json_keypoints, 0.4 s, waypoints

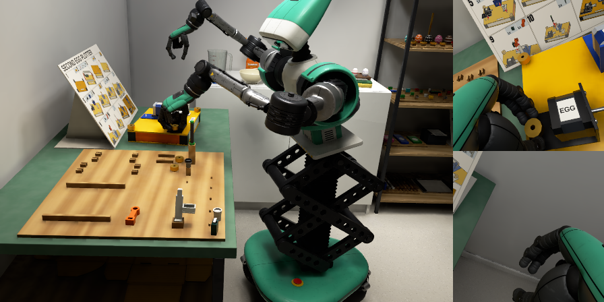R 481 -418 1053, 0 0 -100, 92 -39 0, 26, tips 15 26 124, 24 68 125, 7 67 125, -10 40 66, -22 39 59. L 551 76 915, -2 -18 -98, -100 7 1, 22, tips 16 -27 124, 24 -64 124, 6 -64 124, -9 -40 60, -21 -40 54. Base. Camera 684 1410 1378, -21 -90 -38, -98 21 3
{"right": {"points": [481.0, -418.7, 1173.0, 459.7, -409.5, 1053.0, 502.4, -427.5, 1053.0], "thumb": [14.9, 26.0, 124.5], "index": [23.5, 67.6, 125.0], "middle": [6.7, 67.2, 125.2], "ring": [-9.7, 40.2, 65.8], "little": [-21.7, 38.9, 59.2]}, "left": {"points": [553.3, 97.5, 1033.2, 529.6, 78.0, 915.3, 571.6, 74.9, 914.9], "thumb": [15.8, -26.6, 124.5], "index": [23.7, -63.9, 124.3], "middle": [6.1, -63.6, 124.1], "ring": [-9.3, -39.7, 60.2], "little": [-21.3, -39.6, 54.4]}, "base": [0.0, 0.0, 0.000]}

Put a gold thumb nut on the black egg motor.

{"right": {"points": [481.3, -419.0, 1173.0, 460.0, -409.8, 1053.0, 502.7, -427.8, 1053.0], "thumb": [15.0, 25.6, 124.5], "ring": [-9.7, 40.3, 65.9], "little": [-21.5, 38.9, 59.3]}, "left": {"points": [540.1, 94.2, 1034.5, 535.9, 68.3, 916.3, 564.6, 83.4, 916.4], "thumb": [16.0, -38.8, 121.5], "index": [22.7, -62.7, 123.8], "middle": [6.1, -61.4, 123.6], "ring": [-10.2, -40.4, 63.4], "little": [-20.9, -39.4, 57.2]}}
